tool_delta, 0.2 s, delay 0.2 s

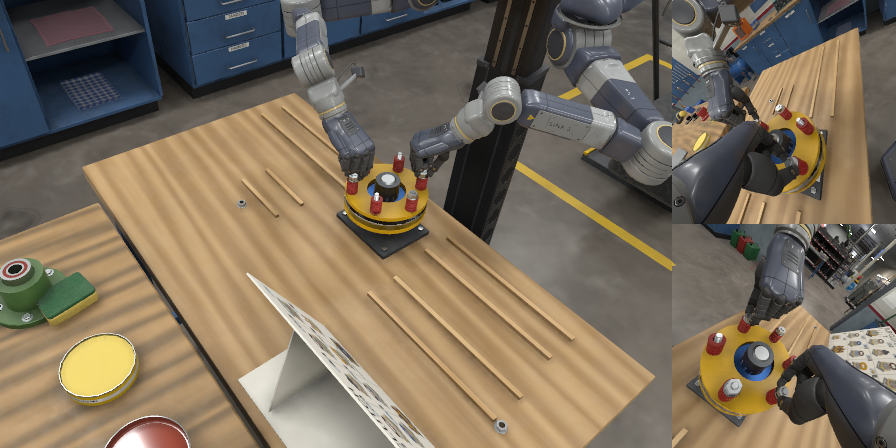R 69 739 918, 2 100 1, 70 -1 -71, 2, tips 7 34 123, 18 58 125, 7 45 63, -10 43 56, -22 42 51. L 218 739 927, 0 100 0, 97 0 -23, 1, tips 23 -37 124, 15 -61 125, 7 -45 62, -10 -43 56, -22 -42 51. Base. Camera 896, 3 70 72, 100 -4 0

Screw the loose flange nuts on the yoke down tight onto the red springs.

R498500500501499501498t522538479i506464478m500500500r500500500l500500500 L502499500500500501499t491465481i508538478m500500500r500500500l501501501 B500500500
